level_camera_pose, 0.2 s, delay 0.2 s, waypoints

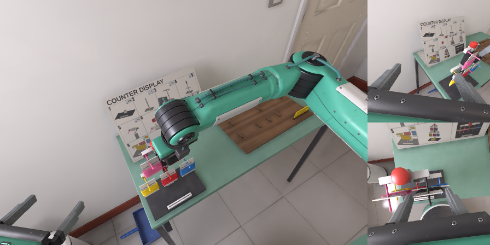R -80 479 322, -17 94 30, 86 -1 52, 66. L -342 415 154, 8 40 91, 99 9 -13, 110. Base. Camera 1515, -8 74 67, 99 11 0
R480620331483594530586499552066 L414604288508540591599509487110 B500500500

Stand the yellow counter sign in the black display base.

R492617325483594531586499552106 L415604288508540591599509487110 B499500500
